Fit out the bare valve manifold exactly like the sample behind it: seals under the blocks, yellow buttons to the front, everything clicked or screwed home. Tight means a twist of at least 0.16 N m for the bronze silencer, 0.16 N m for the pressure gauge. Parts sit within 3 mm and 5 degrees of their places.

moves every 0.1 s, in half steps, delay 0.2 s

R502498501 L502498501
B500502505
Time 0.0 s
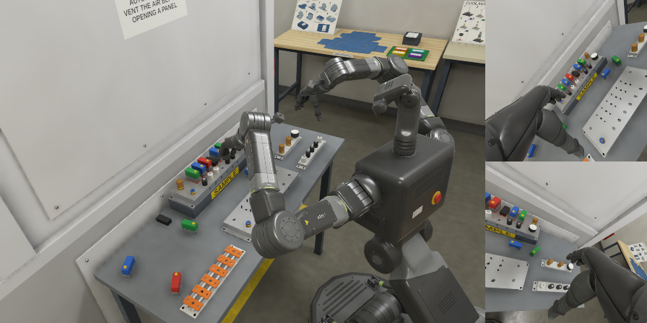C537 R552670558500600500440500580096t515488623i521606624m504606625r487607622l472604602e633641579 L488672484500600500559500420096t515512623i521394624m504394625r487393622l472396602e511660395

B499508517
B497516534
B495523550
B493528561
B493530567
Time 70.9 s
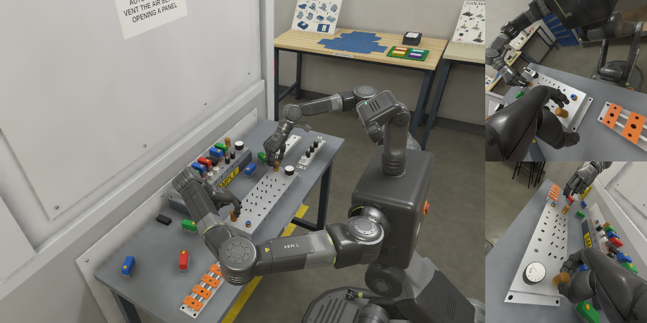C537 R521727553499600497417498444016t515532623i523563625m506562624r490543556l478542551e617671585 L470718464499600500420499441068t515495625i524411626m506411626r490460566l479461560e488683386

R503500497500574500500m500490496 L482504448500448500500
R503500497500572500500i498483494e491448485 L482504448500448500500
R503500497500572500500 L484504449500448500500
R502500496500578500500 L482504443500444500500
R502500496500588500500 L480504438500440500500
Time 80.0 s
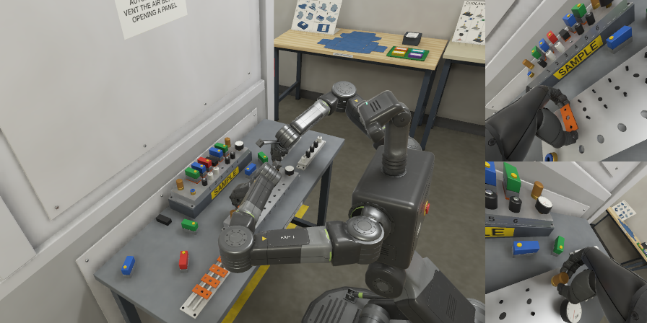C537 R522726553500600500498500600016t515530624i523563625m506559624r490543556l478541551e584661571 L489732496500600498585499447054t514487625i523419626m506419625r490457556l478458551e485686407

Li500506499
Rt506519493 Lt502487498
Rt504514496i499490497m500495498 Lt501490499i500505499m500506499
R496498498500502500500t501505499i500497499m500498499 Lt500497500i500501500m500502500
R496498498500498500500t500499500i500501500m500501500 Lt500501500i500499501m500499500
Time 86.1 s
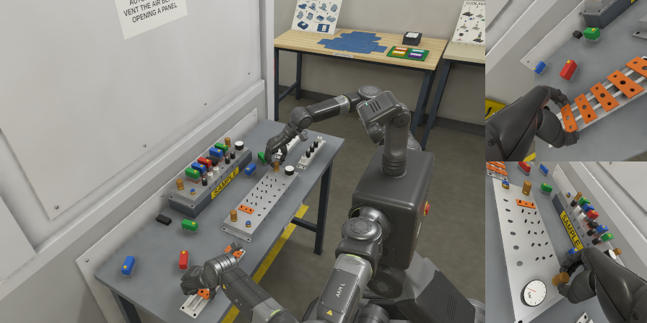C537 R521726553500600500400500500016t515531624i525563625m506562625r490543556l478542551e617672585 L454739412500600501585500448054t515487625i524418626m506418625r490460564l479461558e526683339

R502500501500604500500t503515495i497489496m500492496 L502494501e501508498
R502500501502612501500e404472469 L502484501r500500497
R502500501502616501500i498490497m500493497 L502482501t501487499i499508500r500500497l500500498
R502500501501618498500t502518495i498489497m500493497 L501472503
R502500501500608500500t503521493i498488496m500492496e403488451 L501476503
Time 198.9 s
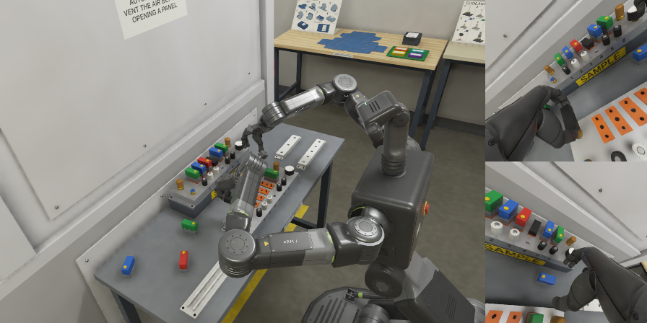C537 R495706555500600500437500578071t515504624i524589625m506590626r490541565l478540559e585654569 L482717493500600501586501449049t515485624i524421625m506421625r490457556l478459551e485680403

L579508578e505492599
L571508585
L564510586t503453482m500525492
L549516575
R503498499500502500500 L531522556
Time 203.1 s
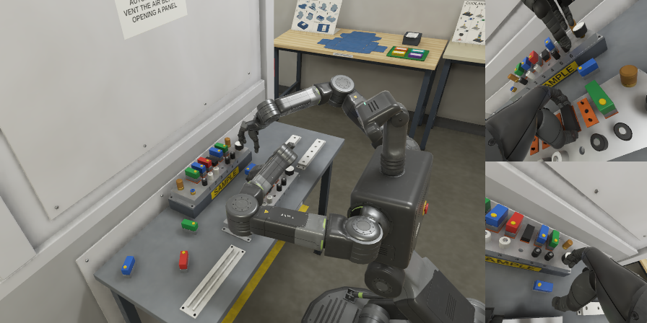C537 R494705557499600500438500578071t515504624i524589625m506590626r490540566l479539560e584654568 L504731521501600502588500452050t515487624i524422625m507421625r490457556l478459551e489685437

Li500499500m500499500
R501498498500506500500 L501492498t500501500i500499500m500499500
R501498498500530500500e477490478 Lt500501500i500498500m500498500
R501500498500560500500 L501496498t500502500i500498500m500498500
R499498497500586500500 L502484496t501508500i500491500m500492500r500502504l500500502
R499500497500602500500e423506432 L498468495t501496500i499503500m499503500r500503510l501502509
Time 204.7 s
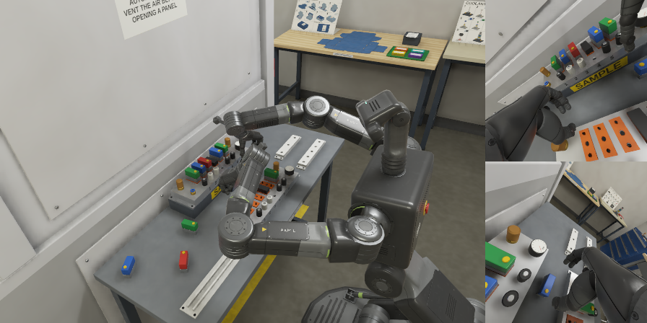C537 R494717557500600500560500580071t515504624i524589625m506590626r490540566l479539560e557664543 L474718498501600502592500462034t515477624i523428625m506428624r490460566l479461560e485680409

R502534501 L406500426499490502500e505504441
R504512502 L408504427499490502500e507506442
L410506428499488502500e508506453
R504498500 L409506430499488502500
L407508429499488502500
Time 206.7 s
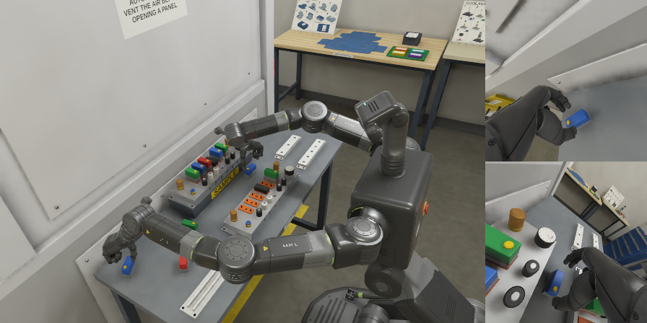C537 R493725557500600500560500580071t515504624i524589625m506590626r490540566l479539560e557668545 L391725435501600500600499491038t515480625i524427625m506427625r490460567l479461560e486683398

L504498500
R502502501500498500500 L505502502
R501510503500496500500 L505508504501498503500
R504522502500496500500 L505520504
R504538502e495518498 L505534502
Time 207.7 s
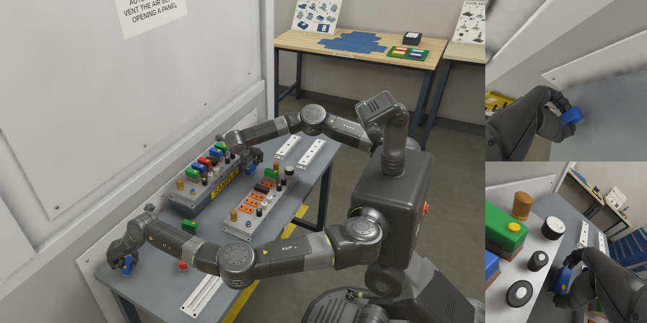C537 R493734557500600500558500581053t515512624i524581626m506581626r490540566l479539560e556672545 L392734436500600501600500491021t515471625i524435626m506435626r490460567l479461560e486687396

Rt502525495i499490498m500489496r500500498l500500498 Lt505460480i497519492m499517491l501500497
Rt504543487i498482496m499482493r500500497 L502496501t506460479i497521492m499519491r500500497
Rt505548484i498478495m499478493r500500497l501500497 Lt506460478i497522491m499520490r500500497l501499497
R504492502t505548483i498474494m499475492r500500497l501501497 L502492501t506459477i497524490m499522489r500500497
R504486502m499474492r500500497 L504484502r500500497
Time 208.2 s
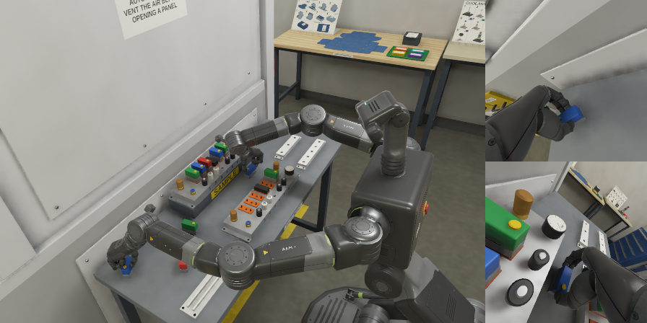C537 R493734557500600500558500581050t515515624i523579625m506579625r490540564l479539558e556672545 L392734436500600501600500492017t515467624i523435625m506435625r490460563l479461556e486687396

R504478502r500500497l500500497 L504476502t505460479m499522490r500500497l500500498
R504472500t504548482m499475492r500500497l500500498 L504470500t505462480i497522491m497521490l500500498
R506470501 L505468498t505464482i497521492m497519491r500499497l500500498
R504474500r500501497l500501498 L504472500t504466484i497520493m499518492l500499498
R504482502 L504480502t504467484i497519493
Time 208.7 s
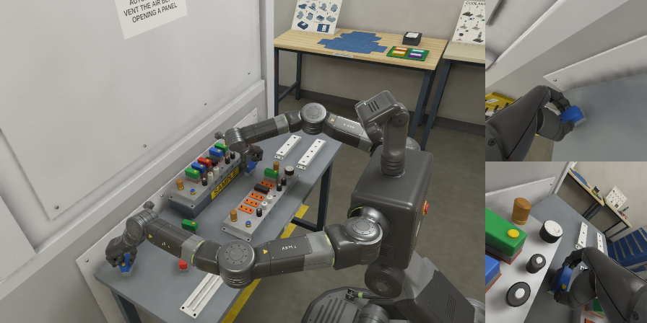C537 R493729557500600500558500581049t515514625i524579625m506579625r491540559l479539554e556669545 L392729436500600501600500492017t515468624i524435625m506435625r490460558l479460553e486685396

Lt504468485m499517492r499499499
Rr499501499l500501499 Lt504469486i497518494m498517493l500499499
Lt504470487i497517494m498516493r499499499
Lr500498499
Rr500501499l500501499
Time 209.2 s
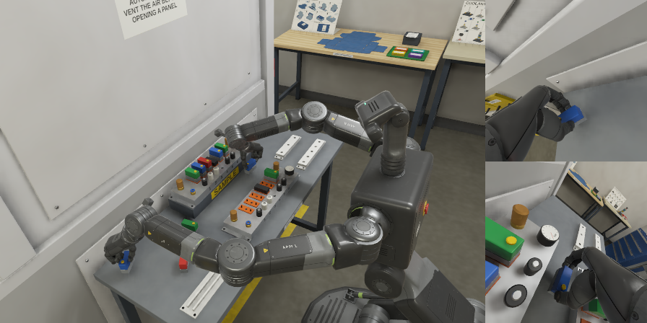C537 R493727557500600500558500581049t515514625i524579625m506579625r490541557l478541552e557669545 L392727436500600501600500492018t515468624i523435625m507435625r490459557l478458551e486685396

hold
Lt504468485i498519493m499517492
R504496500 L506496501
hold
Lt504466484i498520493m499518492
R504498500
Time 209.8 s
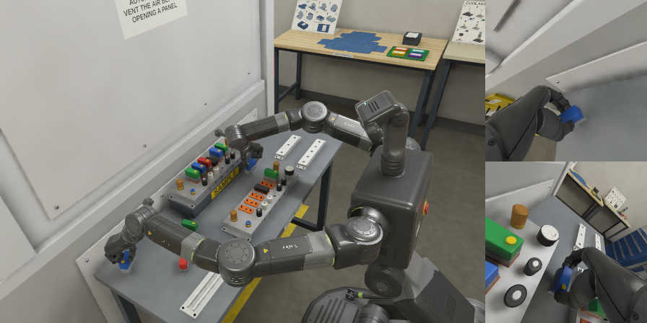C537 R493727557500600500558500581049t515514625i524579625m506579625r490542556l478542551e557668545 L392727436500600501600500491018t515468624i523435625m506435625r490457556l478458551e486685396

hold
R505496498500496500500 Lt504467485i497519493
R512482488500482500500 L504494502
R517464477500464500500
R525446465497442501500e544442538 Lt504468486i496518494m499517493
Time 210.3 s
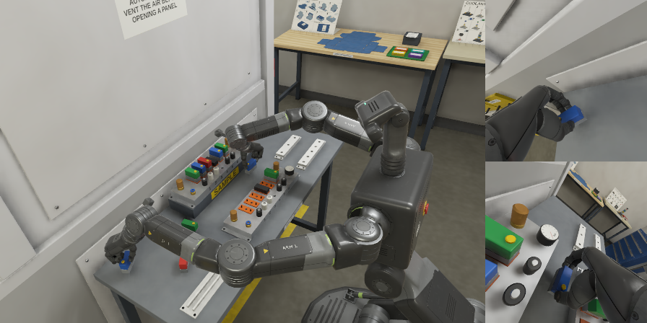C537 R494726556500600500554500584049t515514625i524579625m506579625r490542556l478542551e558667547 L392727436500600500600500492018t515468624i525436625m507435625r490457556l478458551e486685396

R529438456497422501500e556432541
R532436455499414502500e562436542
R532438455500412500500e565448541 L504496500499500502500t504469487m499516493
R530456454498412499500e560468541 Lt504470487i498517493
R528468453498412499500e561480544 Lm499515493
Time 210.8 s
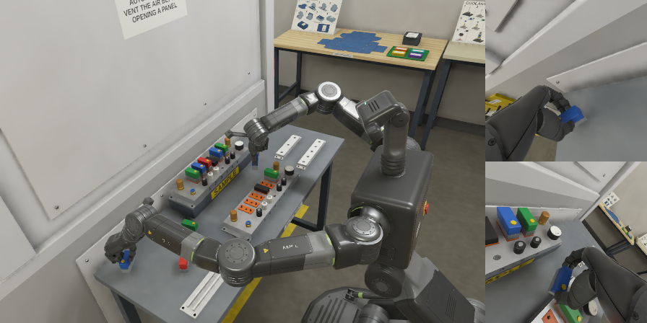C537 R500712546499600499493500600049t515515625i524579625m506579625r490542556l478542551e572652557 L392727436499600500600501491018t515468624i523436626m507435625r490457556l478458551e486685396

R530484454499412502500e559494545 Lt503471488i498516494
R532494453499412502500e558506546 L504496502t504470487
R532498453497420501500e550514540 Lt504467486i498518494m499516493
R529502456498432499500e538518533
R520530470500460500500e515522520
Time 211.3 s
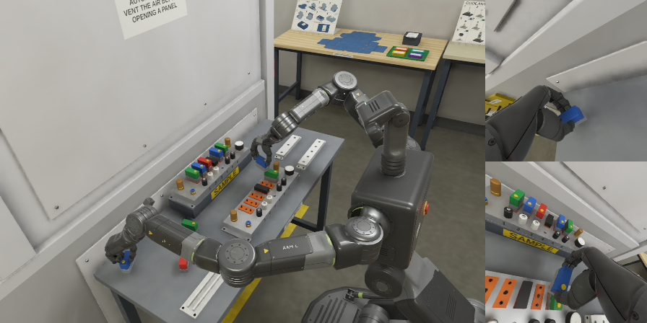C537 R507708534500600499426501567049t515515625i524579625m506579625r490542556l478542551e587650568 L392727436499600500600501492018t515468624i524436625m507435625r490457556l478458551e486685396

R512556483500484500500e495528511
R505564494e486530507 Lt504468486i497516494
R503548499e490524507 Lt504469486m498515493
R504524502e495512502 Lt504470487i497515494
hold
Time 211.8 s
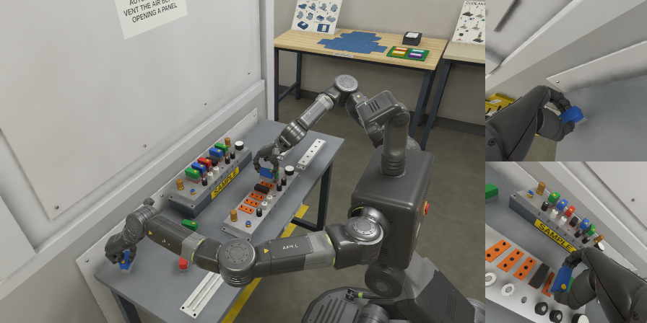C537 R510720529500600499415501552049t515515625i524579625m506579625r490542556l478542551e588656572 L392727436499600500600501492018t515469624i524436625m507436625r490457556l478458551e486685396

R502496501
Lt504467485i497517494m499516493
Lt505466484i497518493
Lt505465483i498519493m499517492
hold
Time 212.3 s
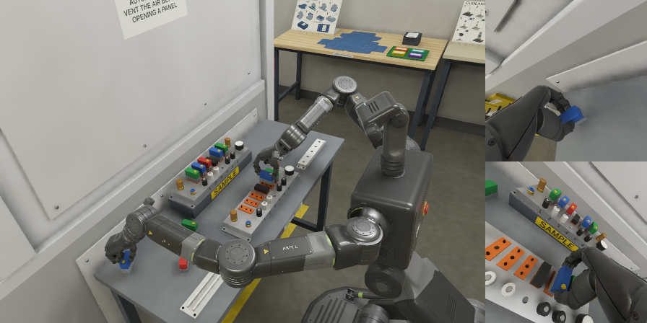C537 R510721529500600499415501552049t515515625i524579625m506579625r490542556l478542551e587657572 L392727436499600500600501492018t515469624i523436625m506436625r490457556l478458551e486685396

R502498501 Lt505465483
hold
hold
R502504501 Lt504466484
R501508503
R501512503
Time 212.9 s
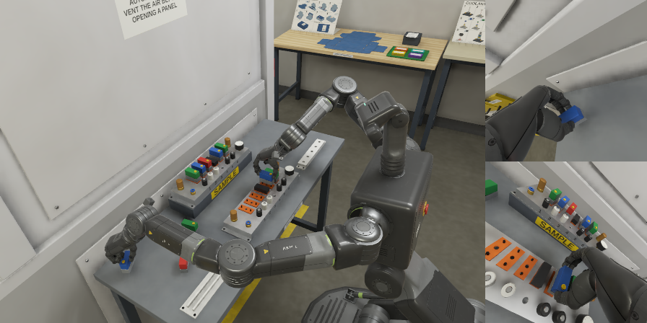C537 R510721529500600499415501552049t515515625i524579625m506579625r490542556l478542551e587657572 L392727436499600500600501492018t515468624i525436625m505436625r490457556l478458551e486685396

R502510501 Lt504467485i497518493m500516493
R503510499
R503510499
R502514501
R504514502
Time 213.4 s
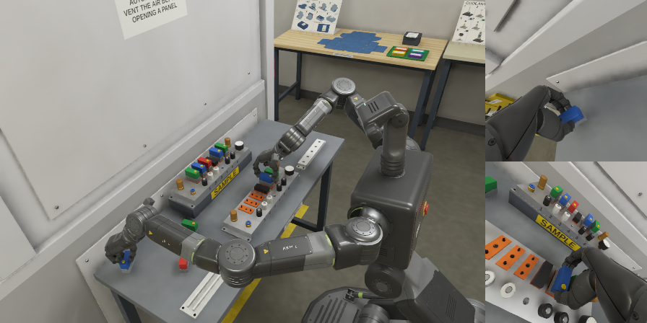C537 R509724529500600499415501552049t515514625i524579625m506579625r490542556l478542551e586659572 L392727436499600500600501492018t515469624i525436625m506436625r490457556l478458551e486685396

R504520502
R504526502500502500500 Lt504468486i496517494
R504528502
R504532502
R504530502
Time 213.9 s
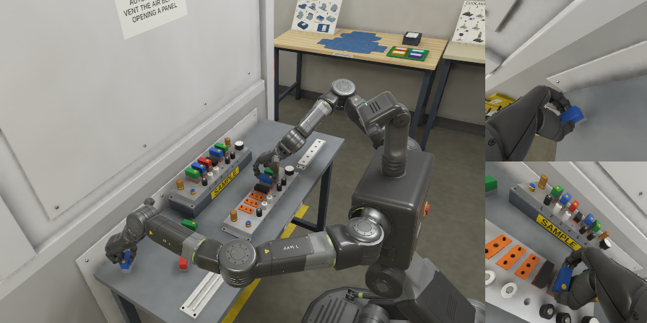C537 R509725529499600499415499553049t514514624i524578625m506578625r490542556l478542551e586660572 L392727436499600500600501492018t515469624i524436625m506436625r490457556l478458551e486685396

Lt504467485i498519493
R505520502
R505510502
R505500502e501494498
R505492502e503486497
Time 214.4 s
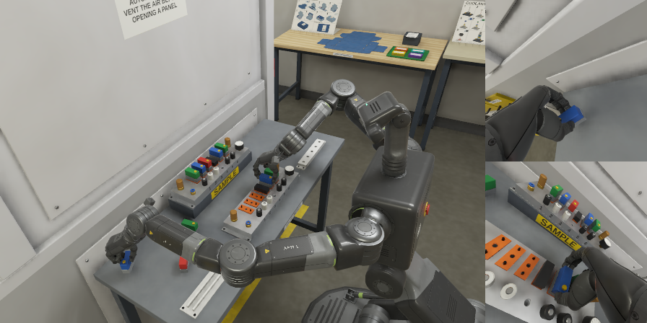C537 R509726529499600499415500553049t514513624i524577625m506578624r490542556l478542551e586660572 L392727436499600500600501492018t515468624i523436625m505436625r490457556l478458551e486685396

R504490500e503490499
hold
hold
hold
hold
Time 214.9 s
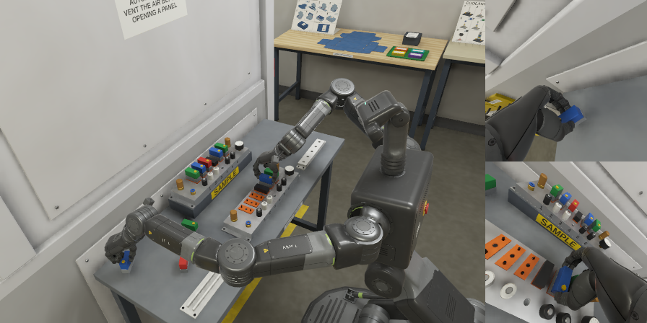C537 R509725529499600499415500553049t514513624i524578625m506578625r490542556l478542551e586659572 L392727436499600500600501492018t515468624i523436625m505436625r490457556l478458551e486685396

R504494502t502527495i499488498m500487497r500501500 L521490512500498500500
Rt500499500i500499500m500499500r500500499 L543482526500494500500
Ri500501500m500501500r500499500 L570472543500484500500
R504494500t500499500i500502500m500502500r500499500 L587468555500474500500e505484480
Rt500499500i500502500m500502500 L596464564500470500500e502480495
R504496502t500498500i500502500m500502500r500501500 L599464567500468500500e496480514
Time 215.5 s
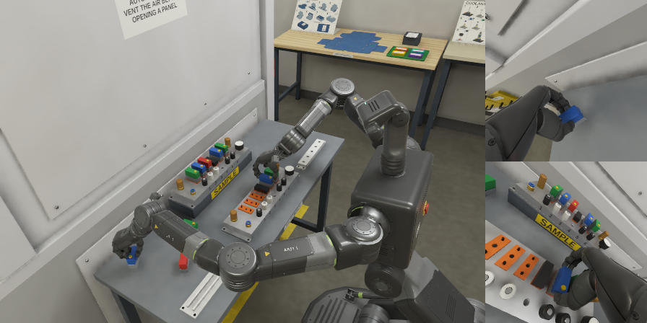C537 R509725529499600499415500553054t514511625i524579625m506580625r490541556l478542551e586659572 L401724442499600500600501499018t515468624i523436625m505436625r490457556l478458551e487683390

R502486501t500493499i500508500m500508500r500499502l500499503 L601466568501466498500t503467485e495482526
R504472502t501494500i500509500m500508500r500499506 L601472568499466497500e493482539
R506452505t501497500i500506500m500505500r500499505l501498506 L601474568499466497500
R513446515t501501500i499500500m500499500l500499503 L603478567498466499500
R524454535i500497500m500498500r500501504l500500503 L604480570500466500500
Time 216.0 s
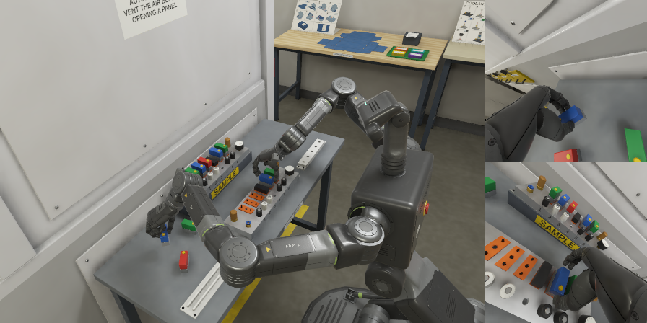C537 R509721530500600499415500553068t515505624i524588625m506588625r490540560l478541554e588656572 L426717458499600500596501527018t514468624i522436625m505436625r490457556l478458551e486678396

R538470557t500502500l500500502 L604480570501466498500e496468575
R550480578i500499500 L605482572501466498500e503446580
R555484587r500500502e592510535 L604480570498466499500e512432585
R558484590l500500501e597516533 L604482570499466497500e517434592
R559486588502498501500r500499501e594518525 L602482566499466497500e523436594
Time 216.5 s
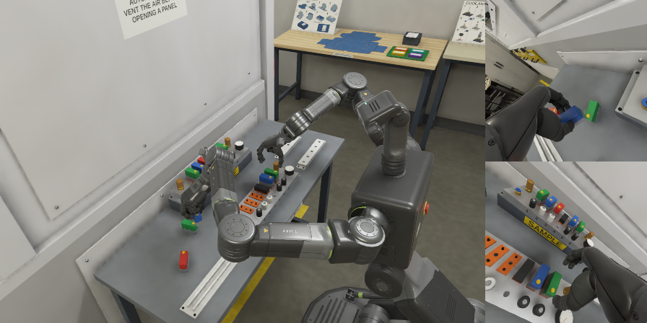C537 R517712542500600499415500553065t515507624i524586625m506587625r490541565l478540558e605656579 L451713475498600501584501554018t514468624i522436625m505436625r490457556l478458551e486669413

R555486582e589524521 L602488566501466498500e535438595
R548486573l501499501 L602494566500466500500e542444596
R536490556 L600504565500466500500e551446596
R525492538 L595514561501470498500e556454598
R512496517 L587526555501480498500e557462583
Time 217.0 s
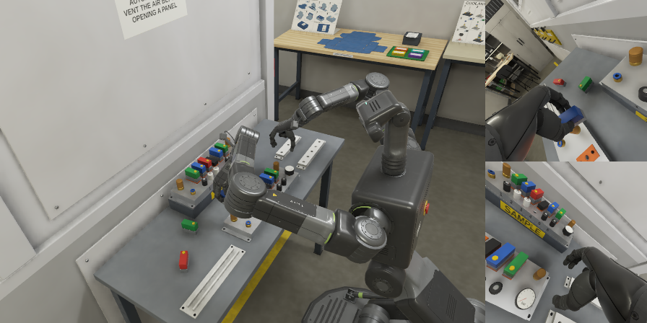C537 R530709563499600499415500552065t515507624i524586625m506587625r490540566l479539559e626661583 L477711492498600500565501576018t514468624i522436625m505436625r490457556l478458551e495654436

L574532545501490498500e555468571
L547534528e537486550
L521532512
L504522500
L502508496t502467485
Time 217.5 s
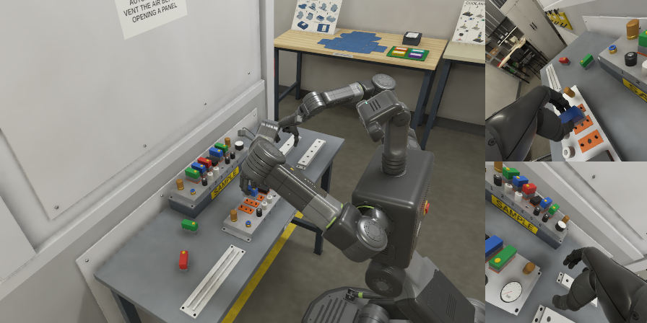C537 R533709567499600499415500552065t515507624i524586625m506587625r490540566l479539560e628662584 L494718504498600500555501584018t514468624i522436625m505436625r490457556l478458551e506649451

hold
hold
L501496498
hold
hold
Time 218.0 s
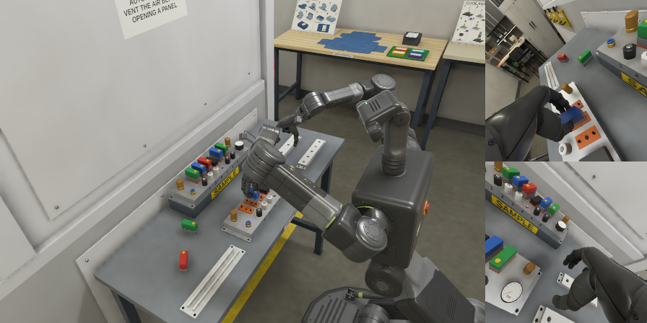C537 R533709567499600499415500552065t515507624i524586625m506587625r490540566l479539560e628662584 L494721504499600500555501584018t513468624i522436625m505435625r490457556l478458551e505650451

R498496495 L497498497t504468486i499518493
R499496493 L495498496
hold
L500498496
hold
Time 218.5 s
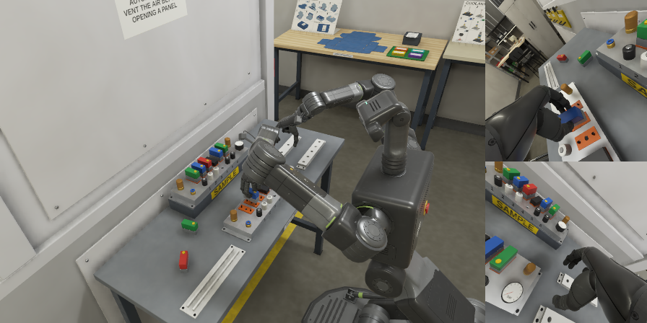C537 R532709566499600499415500552065t515507624i524586625m506587625r490540566l479539560e627662584 L494721504499600500555501584018t513469624i524437625m506435625r490457556l478458551e505650451

hold
L501504498500490500500t504469486i497516494
L501510498498480499500
L502514496498484499500
L500512496t505468486i497517494
L500512496
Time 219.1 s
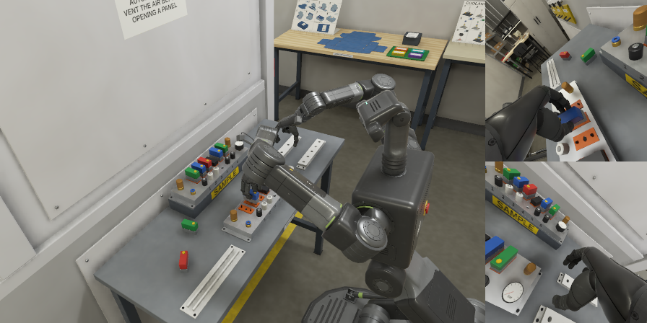C537 R532709567499600499415500552065t515507624i524586625m506587625r490540566l479539560e628662584 L494723504500600499547501588018t513469624i524436625m506435625r490457556l478458551e505652453

L500510496t505467485m500517492
L502514496
L501514498
L502520496
L502524496
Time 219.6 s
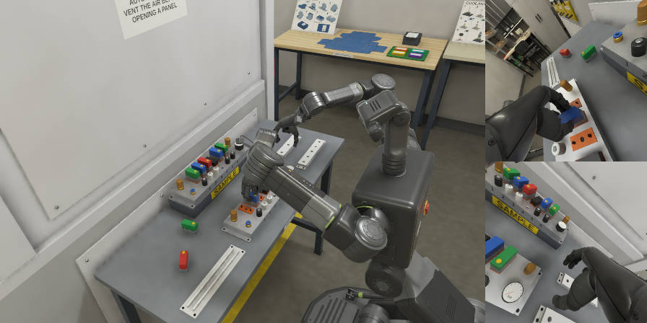C537 R533709566499600500415500552065t515507624i524586625m506587625r490540566l479539560e628662584 L494725504499600499547501588018t513469624i523436625m507436625r490457556l478458551e504653453

L502528496t506464483i498518493
L501530498t507462482i498519493m498518493
L502528496t507460480i498520492m498518492
Lt507459478m499519492
L502518496
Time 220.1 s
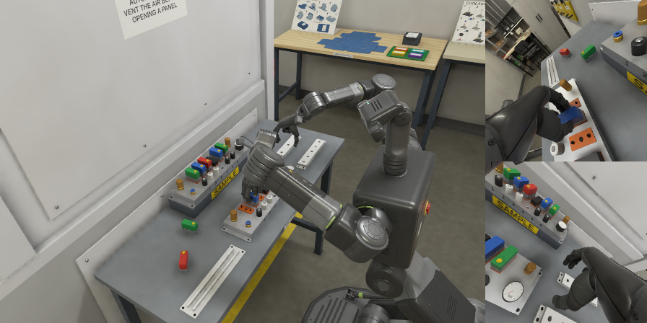C537 R533709566499600500415500552065t515507624i524586625m506587625r490540566l479539560e627662584 L494726504498600500547501588017t513469624i523437625m505436624r490457556l478458551e504654453

L502508496t508458478i497520492
L502498496i497521492
L502490496t507459478
L502488496500500500500t507460480i498520493
Lt506462481i498519493m498518492
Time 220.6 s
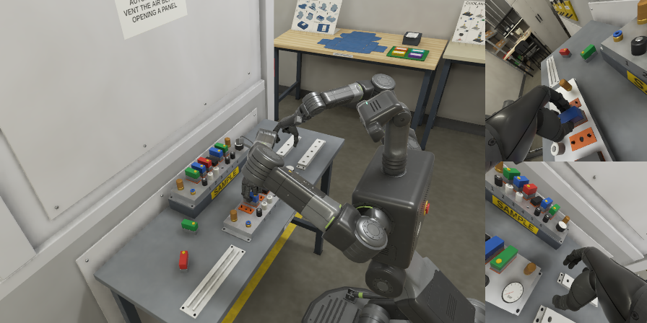C537 R532709567499600499415500552065t515507624i524586625m506587625r490540566l479539560e627662584 L494726504500600499547501588017t514469624i523437625m507436624r490457556l478458551e504654453

Lt506464483i498517493m498517492
Lt505466485i498516494m498515493
Lt505468487i498515495m499514494
L502492496t502483495i499508498m500507497
Lt500499500i500501500m501500500
L501494498t500501500i500499500m500499500
L501494498t500501500i500498500m500499500e505494502
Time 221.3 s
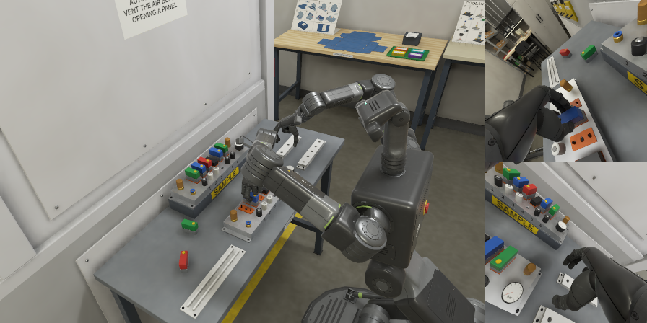C537 R532709567499600499415500552065t515507624i524586625m506587625r490540566l479539560e628662584 L494725504499600499547501588020t514470624i524436626m507435625r490457556l478458551e504653453

Lt500501499m500498499
Lt500502499i500498499m500498499
L501490498t501507500i500494500m500494500r500502503l500501503
L502474496t501505500r500503504
L496458494i500497500m500498500r500501505l501502506
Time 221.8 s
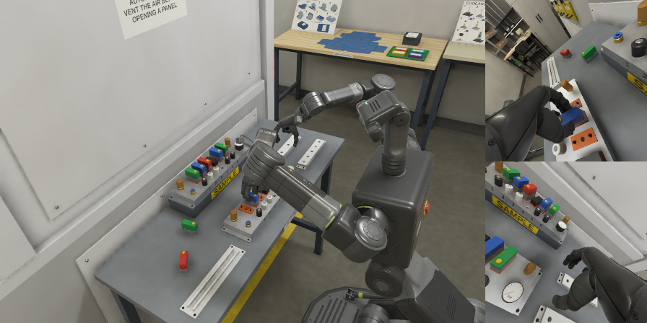C537 R532709567499600499415500552065t515507624i524586625m506587625r490540566l479539560e628662584 L494724504499600499547501588027t514474624i524433625m507431624r490457556l478458551e505652453

L489446491500502500500m500501500r500501503l500501504
L468452483500518500500t501505500i500495500m500496500l500500503
L441474471500544500500t501511500i500489500m500489500r500500502l500500502
L416498457500566500500t500516500i500484500m500484500r500500502e468484421
L400508450500580500500t500514500i500486500m500486500r500500502e462488401
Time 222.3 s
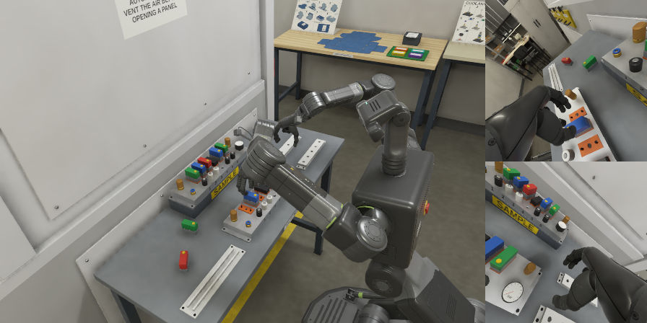C537 R533709567499600499415500552065t515507624i524586625m506587625r490540566l479539560e628662584 L487715501499600499559501581042t515481624i524425625m507425625r490460562l478460557e504647446

L394512447500588500500r500500502l500500501e460496385
L394516447500590500500r500500502e461510379
L394524447500590500500r500500502e465524374
L395526450502588501500e471538372
L397526451502584501500r500500501l501501501e477548382
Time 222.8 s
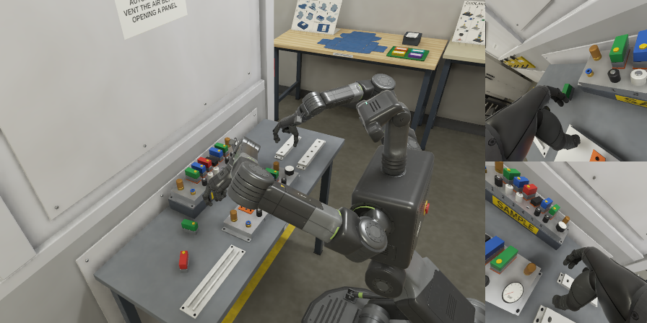C537 R532709566499600499415500552065t515507624i524586625m506587625r490540566l479539560e628662584 L461718489500600499598501520070t515495624i524411625m507411625r490460565l478460559e494648418

L401524452501582498500e485550398
L416520457502562501500e490544430
L438514467502532501500e495528463
L464506482e497514488
L485500493e497506501
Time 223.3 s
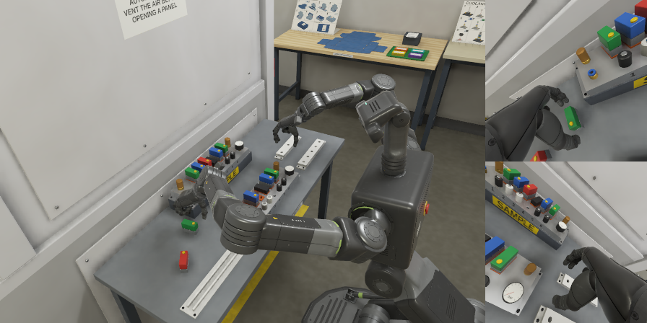C537 R532709566499600500415500552065t515507624i524586625m506587625r490540566l479539560e628662584 L439724478500600499593500463070t515496624i524411625m507411625r490460566l479461560e490658397

hold
hold
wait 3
L504498502
hold
hold
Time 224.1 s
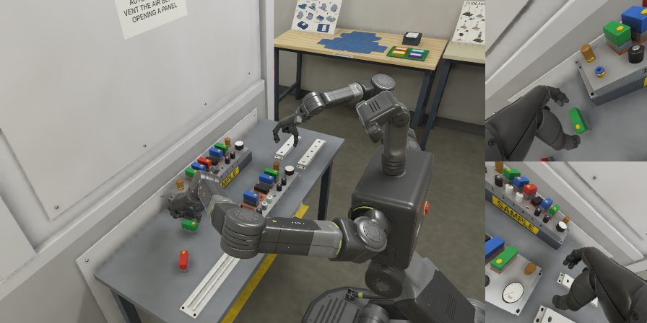C537 R532709566499600500415500552065t515507624i524586625m506587625r490540566l479539560e628662584 L437725478500600500593500463070t515496624i524411625m507411625r490460566l479461560e490659397

hold
L502506501
L502516501502502501500
L500532500e492526498
L501542498t500496500i500503500m500503500e488538497
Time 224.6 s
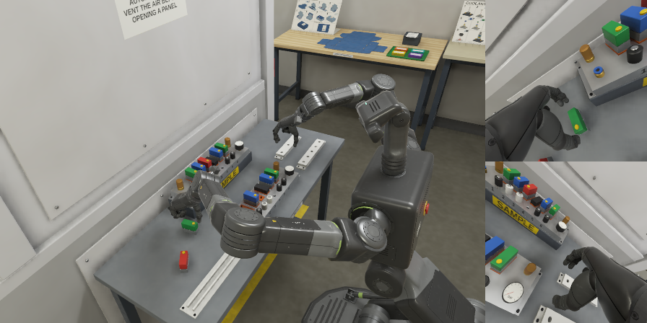C537 R532709566499600500415500552065t515507624i524586625m506587625r490540566l479539560e628662584 L437726478500600500593500463070t515496624i524411625m507411625r490460566l479461560e490659397

L501536498t500490500i500508500m500509500
L501520498t500487500i500512500m500512500
Lt500488500i500512500m500512500
Lt500502500i500512500
Lt501484498i499507499m499507498r500500499l500500499
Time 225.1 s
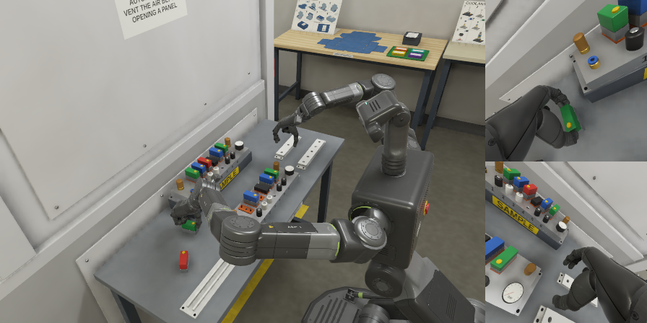C537 R532709566499600500415500552065t515507624i524586625m506587625r490540566l479539560e628662584 L437733478499600501593501462052t515487624i524420626m507420625r490460566l479461560e488665397

Lt503464491i498513497m499513496r500500497l500500497
Lt505448482i498518495m499518493l501500497
L500498500t505451484i498521496r500500497
L500492500t505452482i498525494m499524492r500500497l501499497
L502482501
